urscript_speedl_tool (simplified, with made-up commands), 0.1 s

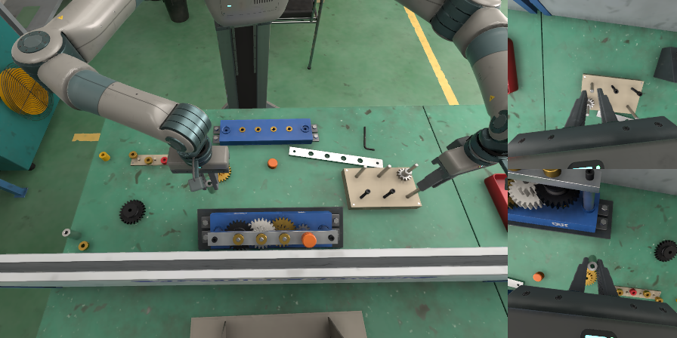R -128 622 259, -1 100 -1, -100 -1 -1, 20. L 455 604 251, 0 100 0, -96 0 -27, 24. Base. Camera 736, -1 90 44, 100 1 0

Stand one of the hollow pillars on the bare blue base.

right: speedl(in_tool([-0.146, -0.184, 0.010, 0.00, 0.00, 0.00]), a=5)
right: rq_move(255)
left: speedl(in_tool([0.000, 0.000, 0.000, 0.00, 0.00, 0.00]), a=5)
left: rq_move(206)
set_base([0.000, 0.000, 0.00])
